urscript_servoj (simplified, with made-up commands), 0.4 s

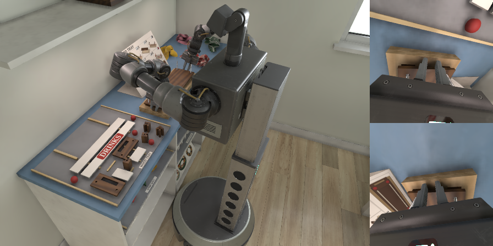R joints 98 65 -117 91 -54 4 19, 539 -496 54, 25 14 -96, -96 -10 -26, 21. L joints 98 -5 -114 104 -66 -15 118, 471 -23 54, 28 -6 -96, 95 17 27, 20. Torso joints 728. Base. Camera -231 861 948, 36 -65 -67, -86 -51 3
right: servoj([1.7048, 1.1410, -2.0345, 1.5820, -0.9401, 0.0744, 0.3317])
right: rq_move(207)
left: servoj([1.7046, -0.0936, -1.9876, 1.8152, -1.1564, -0.2604, 2.0516])
left: rq_move(208)
set_torso([0.728])
set_base([0.000, 0.000, 0.0000])

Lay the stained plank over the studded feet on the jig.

right: servoj([1.7254, 1.1544, -2.0243, 1.5558, -0.9633, 0.1202, 0.2951])
left: servoj([1.7178, -0.0563, -1.9744, 1.8719, -1.1522, -0.2775, 2.0671])
set_base([0.000, 0.000, 0.0002])
